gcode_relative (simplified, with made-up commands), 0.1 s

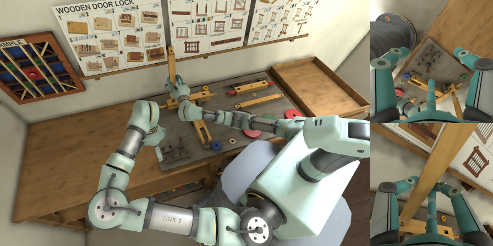R 711 -98 1095, 89 -46 0, -46 -89 -1, 18, tips 0 -37 147, 5 5 146, -4 5 146. L 473 229 1072, 0 0 -100, 71 70 0, 100, tips 0 58 147, 50 -29 147, -50 -29 147. Base. Camera 133 383 1780, 40 -39 -83, -68 -73 2

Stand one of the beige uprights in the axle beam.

T1 G91 G1 X-0.7 Y0.5 Z-2.0 A0.0 B0.0 C0.0 S26.6
T2 G91 G1 X0.0 Y0.0 Z0.0 A0.0 B0.0 C0.0 S100.5
